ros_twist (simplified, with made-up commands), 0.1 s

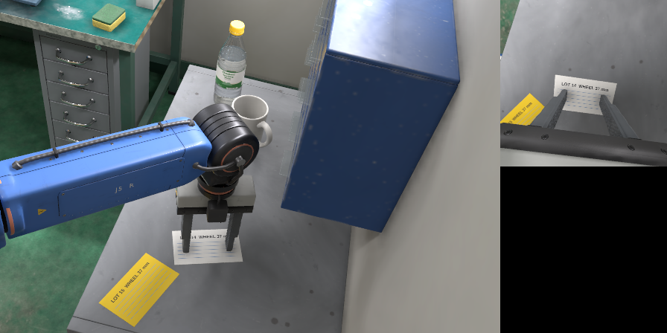R 648 -481 13, -1 0 -100, 34 -94 0, 70. Camera 26 -558 902, 69 3 -73, 20 -97 14

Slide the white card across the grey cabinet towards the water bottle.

twist: {linear: {x: 0.063, y: 0.027, z: -0.002}, angular: {x: -0.02, y: -0.01, z: -0.17}}
gripper: {position: 0.070}
